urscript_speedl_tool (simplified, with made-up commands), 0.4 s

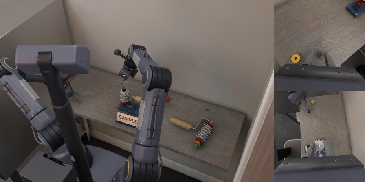R -119 993 1117, -38 90 20, 46 0 89, 33. L -392 1165 1178, 47 87 19, 38 0 -93, 36. Base. Camera 1192, -3 69 72, 100 4 0

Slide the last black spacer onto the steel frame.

right: speedl(in_tool([-0.035, -0.001, 0.074, 0.00, 0.04, 0.00]), a=5)
right: rq_move(254)
left: speedl(in_tool([-0.012, 0.000, 0.021, -0.01, 0.00, 0.00]), a=5)
left: rq_move(255)
set_base([0.000, 0.000, 0.000])
